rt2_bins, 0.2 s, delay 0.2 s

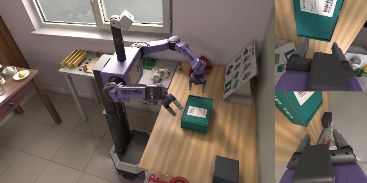R 453 -118 164, 77 -48 -43, 47 -4 88, 80. L 553 100 190, 1 0 -100, -100 7 -1, 80. Base. Camera 611 -1069 1219, -31 68 -66, 94 32 -11

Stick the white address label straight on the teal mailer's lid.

0 128 128 128 128 128 128 39 128 130 129 128 128 128 38 128 128 128
